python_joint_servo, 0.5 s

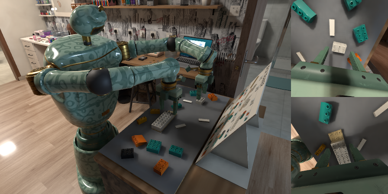R joints 115 -5 -100 70 -107 100 -43, 524 84 62, 0 1 -100, 100 -7 0, 61. L joints 111 45 -96 79 130 -109 67, 604 302 61, 0 0 -100, 5 100 0, 66. Torso joints 207. Base. Camera 856 -522 544, -52 68 -51, 81 59 -5
right.servo_j([2.003, -0.086, -1.739, 1.221, -1.874, 1.742, -0.756])
right.gripper.move(0.061)
left.servo_j([1.938, 0.779, -1.676, 1.385, 2.271, -1.905, 1.165])
left.gripper.move(0.066)
torso.move(0.207)
base.move(0.000, 0.000, 0.000)

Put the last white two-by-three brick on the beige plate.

right.servo_j([2.140, 0.005, -1.708, 1.208, -1.834, 1.887, -0.536])
right.gripper.move(0.066)
left.servo_j([1.938, 0.777, -1.676, 1.382, 2.272, -1.906, 1.164])
